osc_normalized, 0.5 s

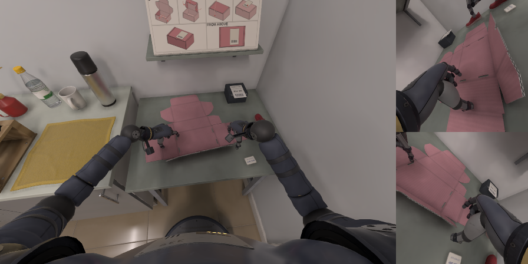R 494 -188 96, 2 0 -100, 98 22 2, 53, tips 15 1 124, 15 93 125, 6 44 74, -10 40 66, -22 39 60. L 541 116 27, 12 -16 -98, -56 80 -20, 54, tips 15 1 125, 15 -93 125, 6 -44 74, -10 -40 66, -21 -39 59. Base. Head -3 54. Camera 122 -5 671, 59 -3 -81, -5 -100 0

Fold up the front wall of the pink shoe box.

[0.609, -0.215, -0.038, -0.030, 0.115, 0.077, -0.09, 0.000, 0.000, 0.000, 0.000, 0.000, 0.000, 0.000, 0.000, 0.000, 0.000, 0.000, 0.000, 0.000, 0.000, 0.000, 0.000, 0.000, 0.000, 0.000, 0.000, 0.000, -0.07, 0.000, -0.007, -0.004, 0.000, 0.000, 0.000, 0.000, 0.000, 0.000, 0.000, 0.000, 0.000, 0.000, 0.000, 0.000, 0.000, 0.000, 0.000, 0.000, 0.000]
